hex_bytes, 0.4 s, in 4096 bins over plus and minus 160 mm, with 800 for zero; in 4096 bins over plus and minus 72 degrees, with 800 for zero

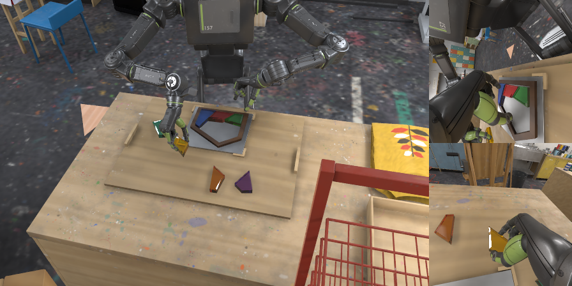R -169 1028 1020, 34 89 -30, -67 0 -75, 25, tips 15 19 124, 15 72 126, 6 45 62, -10 42 56, -22 41 51. L 61 988 1196, -44 86 -25, 48 -1 -88, 42, tips 15 -8 125, 15 -86 125, 6 -44 74, -10 -40 66, -21 -39 59. Base. Camera 1111, -3 71 70, 100 4 0

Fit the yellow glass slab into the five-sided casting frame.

7F76767F68D07FD66FE788008008008008008008008008008008008008008008008248B175071A8146768E2800800800800800800800800800800800800800800800800800800
